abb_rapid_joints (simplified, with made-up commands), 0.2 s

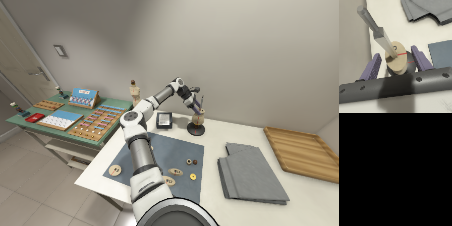R joints -39 89 86 67 50 78 73, 857 -91 190, -9 -70 -71, -99 12 0, 67. Torso joints 651. Base. Head 9 40. Camera 254 13 652, 75 12 -65, 15 -99 0
MoveAbsJ [-39.2,89.3,86.2,66.7,49.5,78.0,72.8], v10, fine, tool0;
g_MoveTo 67.0;
Set_torso [650.8];
Set_base [0.0,0.0,0.0];
Set_head [8.9,40.2];

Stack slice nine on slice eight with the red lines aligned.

MoveAbsJ [-39.8,90.6,85.1,65.4,48.6,80.5,73.2], v150, fine, tool0;
Set_base [-0.1,0.2,0.0];
